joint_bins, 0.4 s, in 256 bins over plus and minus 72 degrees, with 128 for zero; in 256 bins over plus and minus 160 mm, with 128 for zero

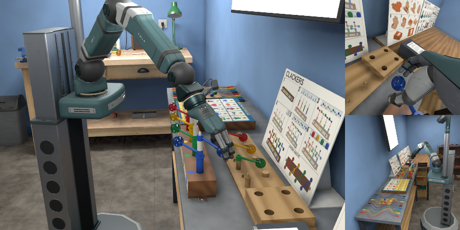R joints 39 42 84 15 28, 616 -420 142, 26 15 -95, 47 -88 -1, 57, tips 15 10 124, 24 81 126, 6 82 126. Torso joints 618. Base. Camera 657 -1297 541, -19 93 -32, 98 19 -2

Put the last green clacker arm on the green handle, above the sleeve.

128 127 128 129 128 172 128 129 129 128 128 128 128 128 128 128 128 128 128
